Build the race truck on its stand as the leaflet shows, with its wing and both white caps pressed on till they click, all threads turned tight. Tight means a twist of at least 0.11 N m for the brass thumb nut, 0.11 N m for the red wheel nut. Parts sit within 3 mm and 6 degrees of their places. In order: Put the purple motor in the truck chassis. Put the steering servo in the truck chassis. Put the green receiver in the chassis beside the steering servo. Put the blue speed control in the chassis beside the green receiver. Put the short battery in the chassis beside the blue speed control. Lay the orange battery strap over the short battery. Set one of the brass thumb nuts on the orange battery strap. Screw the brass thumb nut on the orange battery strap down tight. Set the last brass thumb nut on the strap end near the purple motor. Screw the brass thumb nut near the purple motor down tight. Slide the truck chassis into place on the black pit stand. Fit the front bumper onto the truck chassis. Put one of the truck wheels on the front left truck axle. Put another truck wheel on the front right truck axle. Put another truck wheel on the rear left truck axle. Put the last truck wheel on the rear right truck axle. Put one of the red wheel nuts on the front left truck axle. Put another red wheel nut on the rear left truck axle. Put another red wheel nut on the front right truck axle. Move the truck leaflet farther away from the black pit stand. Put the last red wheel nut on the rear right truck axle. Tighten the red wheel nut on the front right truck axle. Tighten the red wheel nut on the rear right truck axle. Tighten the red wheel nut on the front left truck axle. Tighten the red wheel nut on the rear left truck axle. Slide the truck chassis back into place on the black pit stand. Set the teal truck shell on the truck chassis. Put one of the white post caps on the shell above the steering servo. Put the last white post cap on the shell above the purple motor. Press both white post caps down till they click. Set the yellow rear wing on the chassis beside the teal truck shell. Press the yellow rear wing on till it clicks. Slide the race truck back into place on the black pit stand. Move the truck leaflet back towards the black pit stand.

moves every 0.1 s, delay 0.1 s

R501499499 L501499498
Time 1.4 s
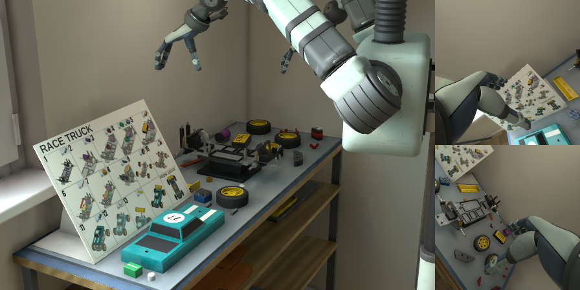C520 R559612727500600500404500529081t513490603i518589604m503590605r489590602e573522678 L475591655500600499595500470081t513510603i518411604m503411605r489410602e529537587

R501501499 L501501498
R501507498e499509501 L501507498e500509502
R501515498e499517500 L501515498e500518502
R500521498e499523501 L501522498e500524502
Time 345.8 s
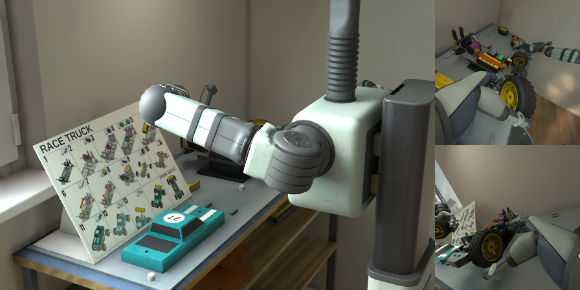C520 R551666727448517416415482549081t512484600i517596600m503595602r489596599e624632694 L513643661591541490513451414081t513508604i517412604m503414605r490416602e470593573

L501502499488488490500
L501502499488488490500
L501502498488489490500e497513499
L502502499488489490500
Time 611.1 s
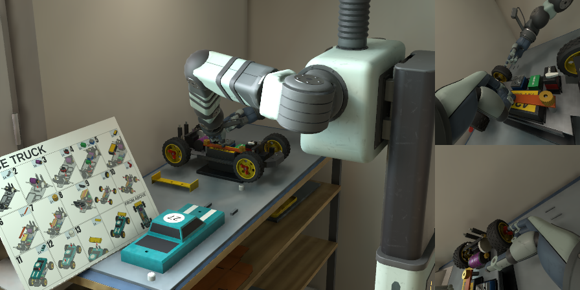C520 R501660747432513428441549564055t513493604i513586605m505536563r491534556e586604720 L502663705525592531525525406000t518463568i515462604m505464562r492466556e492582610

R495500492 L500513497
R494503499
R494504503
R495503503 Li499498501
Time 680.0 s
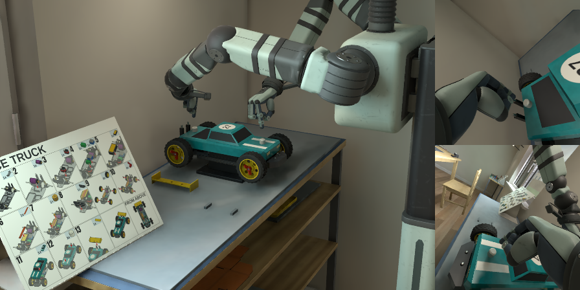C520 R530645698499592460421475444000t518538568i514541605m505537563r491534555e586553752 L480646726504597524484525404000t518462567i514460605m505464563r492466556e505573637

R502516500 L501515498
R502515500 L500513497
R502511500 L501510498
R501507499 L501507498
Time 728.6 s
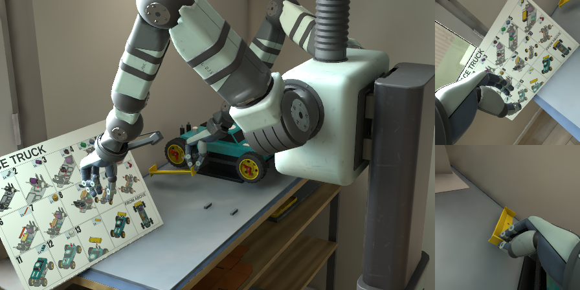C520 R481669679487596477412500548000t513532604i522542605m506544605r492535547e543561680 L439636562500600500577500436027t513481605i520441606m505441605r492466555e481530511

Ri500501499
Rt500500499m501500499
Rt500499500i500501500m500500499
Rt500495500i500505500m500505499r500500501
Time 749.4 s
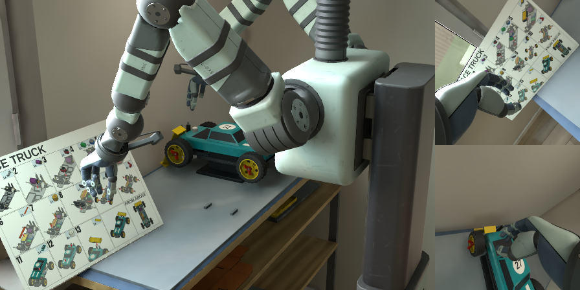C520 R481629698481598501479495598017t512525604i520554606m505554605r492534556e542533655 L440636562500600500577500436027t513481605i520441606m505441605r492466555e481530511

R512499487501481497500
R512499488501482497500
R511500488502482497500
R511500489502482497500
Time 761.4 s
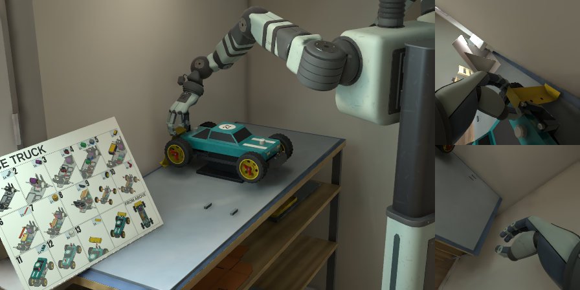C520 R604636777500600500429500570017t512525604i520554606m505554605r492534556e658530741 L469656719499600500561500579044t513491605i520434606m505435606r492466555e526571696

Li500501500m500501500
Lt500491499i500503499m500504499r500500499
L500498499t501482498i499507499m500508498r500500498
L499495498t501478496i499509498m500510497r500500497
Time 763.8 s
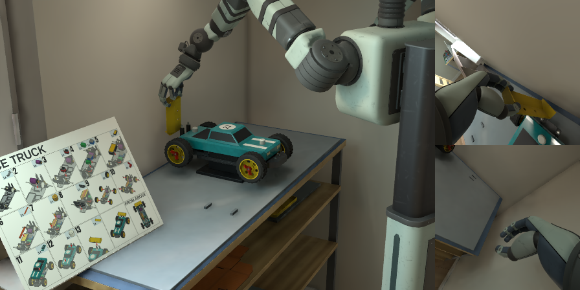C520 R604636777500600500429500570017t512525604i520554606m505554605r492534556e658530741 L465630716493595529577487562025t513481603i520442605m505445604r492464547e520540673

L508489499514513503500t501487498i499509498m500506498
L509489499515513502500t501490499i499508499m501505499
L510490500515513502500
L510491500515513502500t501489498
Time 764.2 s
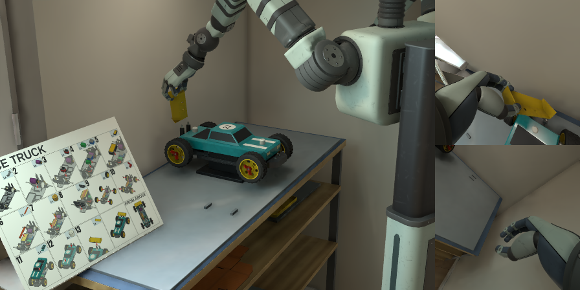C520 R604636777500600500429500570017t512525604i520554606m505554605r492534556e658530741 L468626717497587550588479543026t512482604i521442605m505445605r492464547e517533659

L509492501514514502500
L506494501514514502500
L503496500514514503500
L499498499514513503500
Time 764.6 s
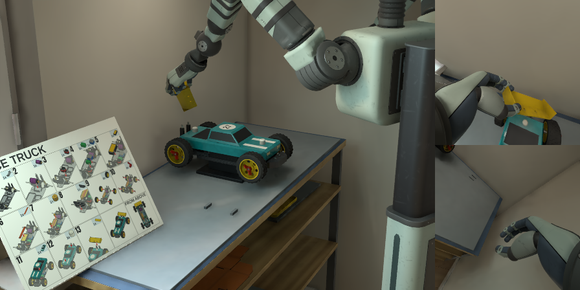C520 R604636777500600500429500570017t512525604i520554606m505554605r492534556e658530741 L471623719506575566595476520026t513482604i521442605m506445605r492464547e511533644

L496501499514513504500
L493503500514514504500
L491505500513514504500t502488498i498508498
L489506500513514505500
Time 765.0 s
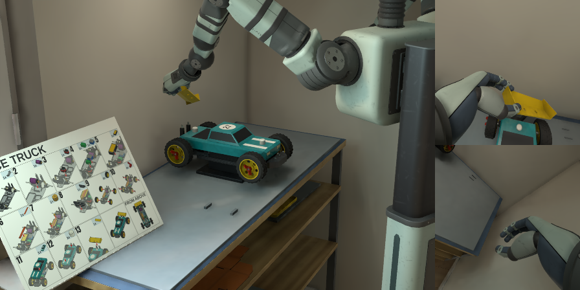C520 R604636777500600500429500570017t512525604i520554606m505554605r492534556e658530741 L469624719516562577598479496026t513482604i521442605m506445605r492464547e502543631

L488507500513514505500t502487498i498509498m499506498
L488507499513514505500t502486497
L489506500513514505500t502484496i498510497m500507497
L489506500514514505500
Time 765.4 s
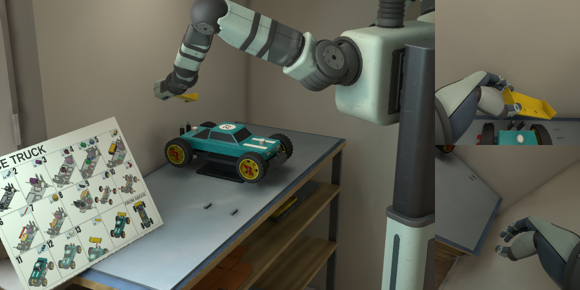C520 R604636777500600500429500570017t512525604i520554606m505554605r492534556e658530741 L464627720528548583596489474025t513481603i520442605m505445605r492464547e494557623

L490508501515513505500t501485497
L492512500515512505500t501484497i499511498
L496519499516510503500e489541515
L503527498517508501500e490547526
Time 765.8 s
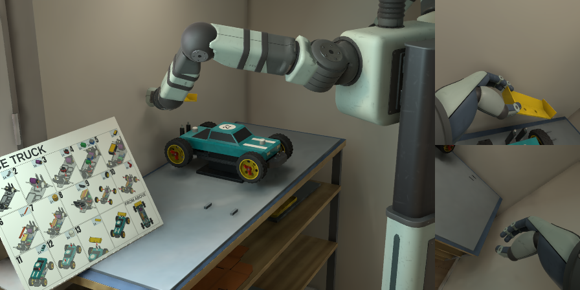C520 R604636777500600500429500570017t512525604i520554606m505554605r492534556e658530741 L460632720540532586590502457025t513481603i520442605m505445604r492464547e489573625

L508533497516505499500t501489499i498509498m500505499e493549530
L509534498511503499500t501490499i498508498
L506530499506501499500
L504524499t501488498
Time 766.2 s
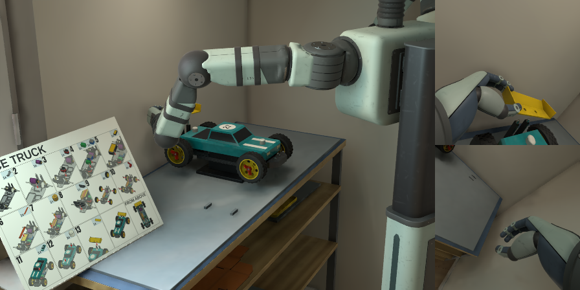C520 R604636777500600500429500570017t512525604i520554606m505554605r492534556e658530741 L462645720545518588588509453026t513483604i520442605m505445605r492464547e488591634

L503514499m500504498
L502506499
hold
hold
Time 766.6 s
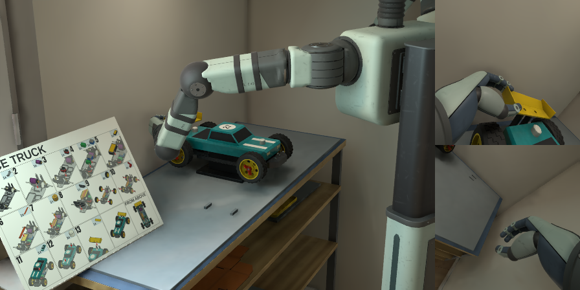C520 R604636777500600500429500570017t512525604i520554606m505554605r492534556e658530741 L463649719545517588588508454026t513482604i520442605m505445604r492464547e488595636

hold
hold
L502499500
L502498501
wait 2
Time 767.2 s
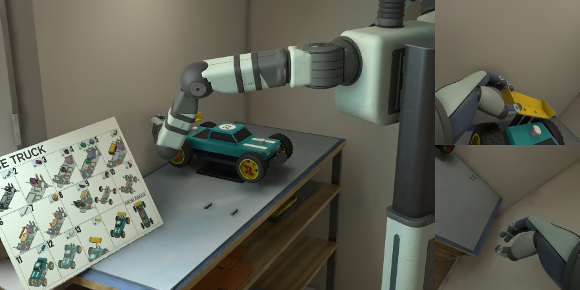C520 R604636777500600500429500570017t512525604i520554606m505554605r492534556e658530741 L463649720544517588588508454026t513482604i520442605m505445604r492464547e488595636

hold
L501501500502497498500t500490498i499507498m500504499
L502503501503494495500t500492499i499506499m500503500
L502504502503493494500t500493499i499505499m500502500
L502503501502494494500t501494499
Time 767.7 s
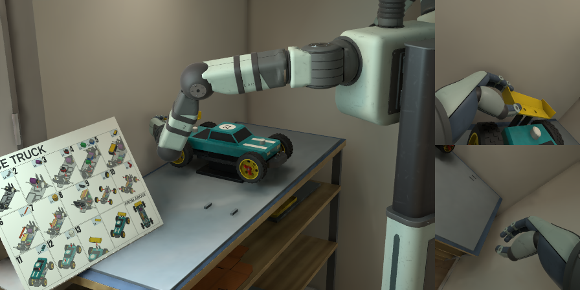C520 R604636777500600500429500570017t512525604i520554606m505554605r492534556e658530741 L463650720540513591591506459027t513482604i520442605m505445605r492464547e488596636

L502502500t501495499i499505499
L501500499501499499500m500502499
L501499500t500495500r500500501
Li500504499m500501500
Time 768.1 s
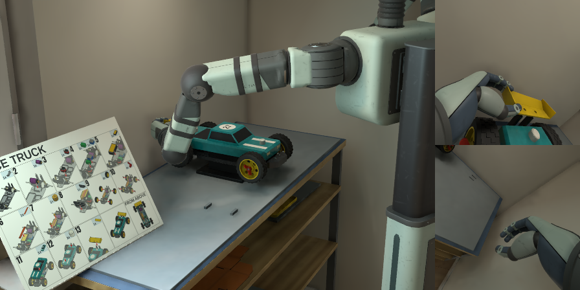C520 R604636777500600500429500570017t512525604i520554606m505554605r492534556e658530741 L463651721537510592593502463027t513483604i520442605m505445605r492464547e488597636

Lt500495500
hold
hold
L502499498r500501501
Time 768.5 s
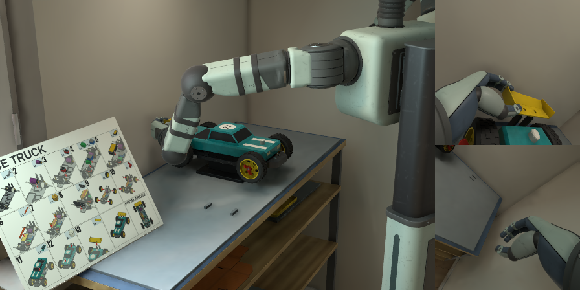C520 R604636777500600500429500570017t512525604i520554606m505554605r492534556e658530741 L463651721537510592593503463028t512484604i520442605m505444605r492464548e488597636

hold
L501500498
L501501499
L501502499
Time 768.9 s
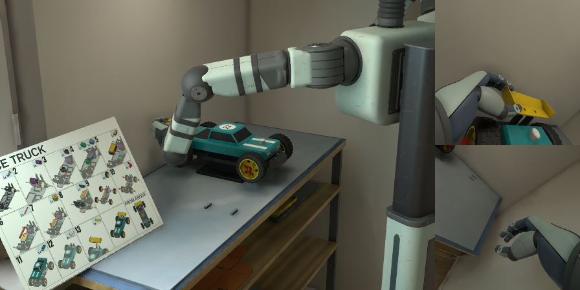C520 R604636777500600500429500570017t512525604i520554606m505554605r492534556e658530741 L463651720537510592593503463028t512484604i520442605m505444605r492465549e488597636

L501501500
hold
hold
L502499499
hold
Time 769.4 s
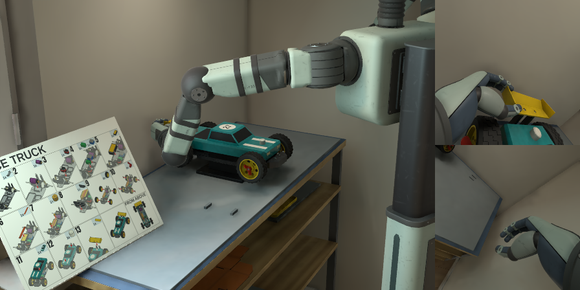C520 R604636777500600500429500570017t512525604i520554606m505554605r492534556e658530741 L463652720537510592593503463028t512484604i520442605m505444605r492465549e489598637

L501500499
L501501499500501499500
L501502499
L501502499t502495500i499503500
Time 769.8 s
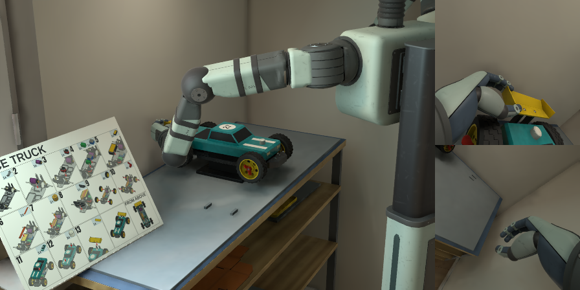C520 R604636777500600500429500570017t512525604i520554606m505554605r492534556e658530741 L463652720538510592592502462028t512484604i520442605m505444605r492465549e489599637

L502501500
L502501500
hold
hold
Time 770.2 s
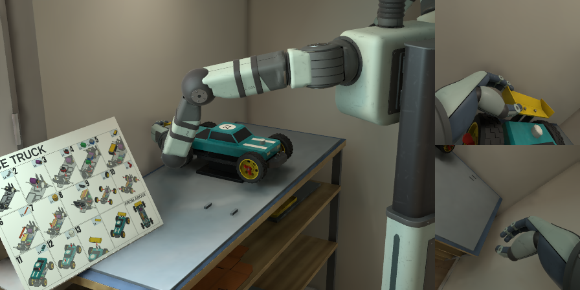C520 R604636777500600500429500570017t512525604i520554606m505554605r492534556e658530741 L463653720538509592592502462029t514484605i520441605m505444605r492465549e489600637

hold
L501500499499500500500
Lt500496499
Lt500499500i500501500m500501500
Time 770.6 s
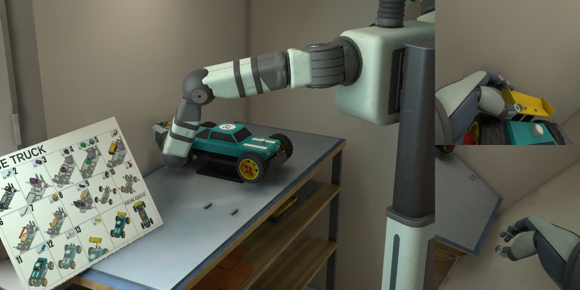C520 R604636777500600500429500570017t512525604i520554606m505554605r492534556e658530741 L463653720538510592592501462029t514484605i520441605m505444605r492465549e489599637

Lt500501500i500499500m500499500
hold
Lt500501500i500499500m500499500
Lt500501500i500499500m500498500
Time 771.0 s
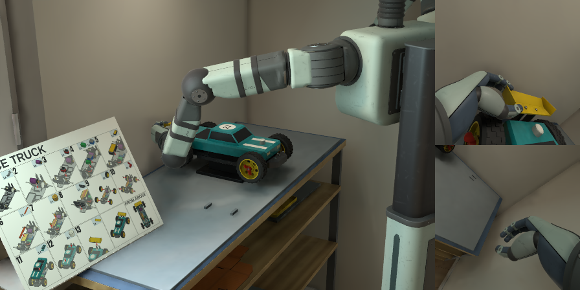C520 R604636777500600500429500570017t512525604i520554606m505554605r492534556e658530741 L463654720538510592592501462032t514486605i520439605m505443605r492465549e489599637

Lt500503500i500497500m500496500
Lt500506500i499492500m500490500r500501502
Lt499508500i499488500m500487500r500501504
Lt499510500i499488500m500487500r500501505
Lt499509500i500491500m500490500r500500504
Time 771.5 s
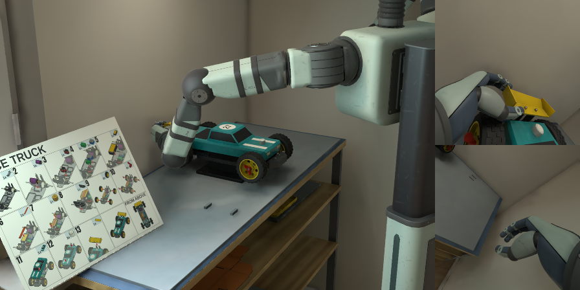C520 R604636777500600500429500570017t512525604i520554606m505554605r492534556e658530741 L463654720538510592592501462046t513491605i520432606m505433605r492466551e489599637

Lt500505500i500496500
Lt500501500
Lr500500501
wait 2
L501497496
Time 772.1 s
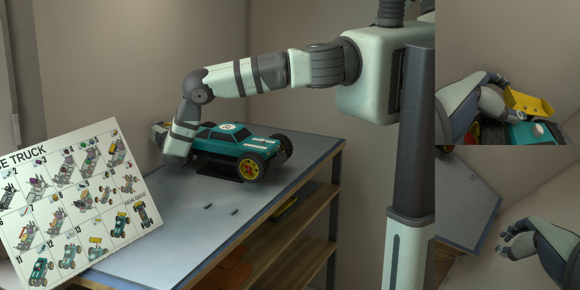C520 R604636777500600500429500570017t512525604i520554606m505554605r492534556e658530741 L463654720538510592592501462062t513498605i520424606m505424605r492466555e489599637

L499494493
L497490489
L496485487
L495480486
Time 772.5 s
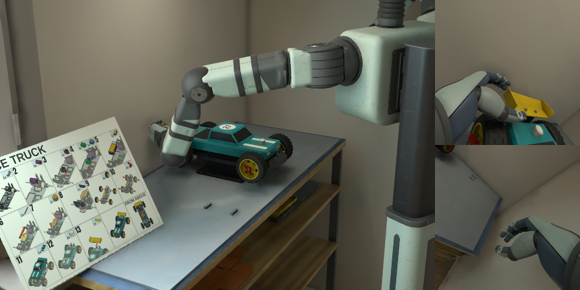C520 R604636777500600500429500570017t512525604i520554606m505554605r492534556e658530741 L462651717538510592592501462062t513498605i520424606m505424605r492466555e488596633

L496477488
L498484493
hold
L501498500
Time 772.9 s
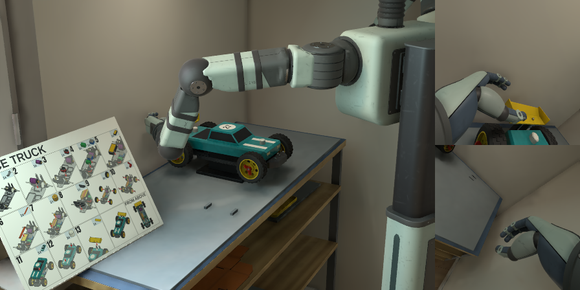C520 R604636777500600500429500570017t512525604i520554606m505554605r492534556e658530741 L460644713538510592592501462062t513498605i520424606m505424605r492466555e488591629

hold
R500498498t500501500i500496499m500499500 L501497500m500502500
R495491492501497499500t500504500i500493499m500495500 L502486502496501502500t500496500i500504500m500505500
R487482484501492498500i500494500 L504474504491501504500
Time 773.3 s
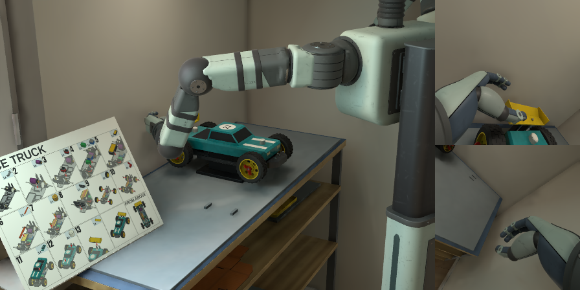C520 R603636777500600500429500570015t513525604i520552605m505553605r492534556e658529740 L460643714538511592592501462061t513498605i520424606m505425605r492466555e488588628

R478476474501488497500t500504500i500495500m500495500 L506469506487502505500t500496500i500504500m500505500
R473474467502485497500t500504500i500495500m500495500 L507473507484503506500t500496500i500504500m500505500
R468478463503483496500t500504500i500494500m500495500 L507478508483503507500t500496500i500504500m500505500
R466485461502482496500t500504500m500495500 L506484509482502508500t500496500i500504500m500505500
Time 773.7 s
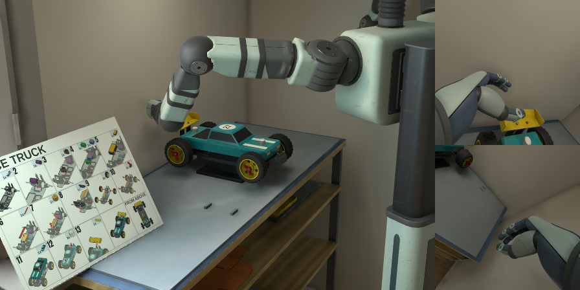C520 R594626765504600503417502556003t513530604i520545606m505547605r492534556e651521730 L462633716540531586591500458050t513493605i520429606m505431605r492466555e490570623

R467492463501481496500t500505500m500496500 L506489509482502507500t500496500i500504500m500505500
R468495464501481497500t500505500 L506491509483503507500t500496500i500505500m500505500
R471496466501481497500t500505499i499497499m500497499 L507493509483503507500t500496500i500505500m501505500
R472496467501480498500t502517492i497491496m499491495r500500498 L507493509482503507500t500496500i500505500m501505500
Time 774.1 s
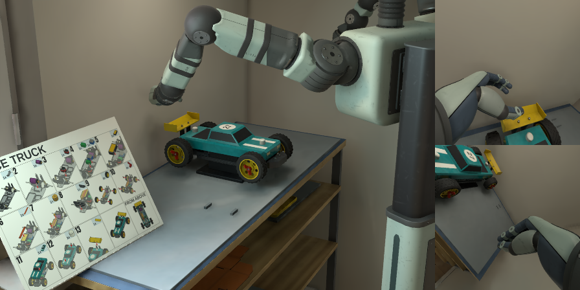C520 R580623750509599507405506532000t513534605i520542606m506543606r492534556e641519723 L464630719538555574589498455039t513488605i520435606m505438605r492466555e495555630

R474497469500480499500t501508496i498496498m499495497 L507494508482502507500t500496500i500506500m500505500
R475498471499481499500t500502499i499499499m499498499r500500497 L507495508483502508500t500495500i500506500m500505500
R475498471499481500500t500503499 L507497509483502508500t500495500i500506500m500505500
R475499471498481500500r500500498 L507498509482503507500t500495500i500506500m500505500
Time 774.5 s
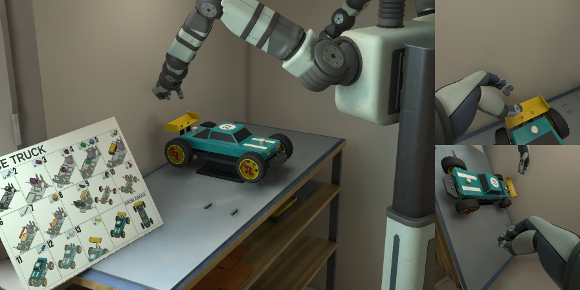C520 R568622737509599510400508504000t513535604i520542605m505541605r492534553e635519722 L466629722533576556588496453028t513483605i520442606m505444605r492466555e502543642

R475501471498481501500r500500498 L507499509483503507500t500495500i500506500m500506500
R475502471497481502500r500501498 L507500509483502507500t500494500i500506500m500506500
R476503470496481503500 L507501509483502507500t500494500i500506500m500506500
R475504470496481503500 L508502509482502507500t500494500i500506500m500506500
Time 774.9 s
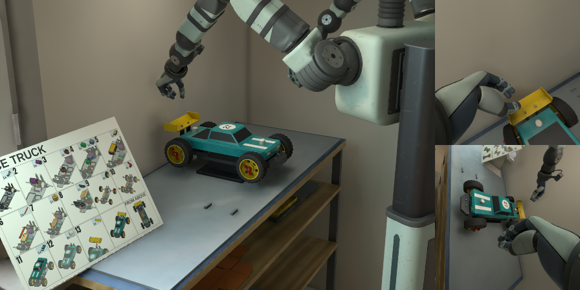C520 R557623725505600508403507476000t513535604i520542605m505541605r492535551e627522724 L468630725527590534587492451014t513477605i520449606m505451606r492466555e510537655

R474505470496482504500 L508504509482503507500t500494500i500507500m500506500
R474505469495482504500 L507507509483503507500t500494499i500506499
R472506467494482505500 L508517510483503507500t500494500i500505499
R472510467494482506500r500500501 L508525511484502507500t500495500
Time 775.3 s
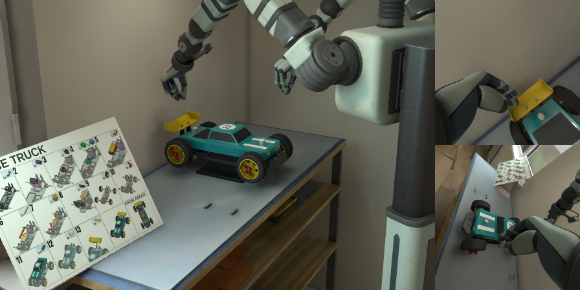C520 R546625711498600502413500451000t513535604i520542605m505541605r492535550e617528727 L470633728518598509586488450000t513470604i520457606m505457606r492466555e519538670

R472519468494485505500 L507530509487501505500t500495500
R473528468494487505500 L505529506492501503500t500495498i499503499m500503498
R475536472496490504500 L503518502t502481491i497510495m499510494r500500498
R479541474497492503500e466544509 L502506500499500501500t503475487i496513494m498512492
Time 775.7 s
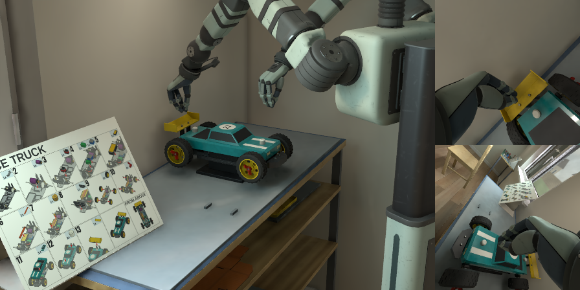C520 R534634698492599492425489435000t513535604i520542605m505541605r492535551e602541730 L472645731513599493586485450000t513465604i520458605m506458605r492466555e522545680

R484537480498495502500e475542511 Lt502485494i498507497m499507497r500500497
R490529486499497502500e484536511 Lt500495499i499503499m500502500
R495516493e491522507 Lt499500500i499501500m499499501r500500498
Lt500499499r500500498
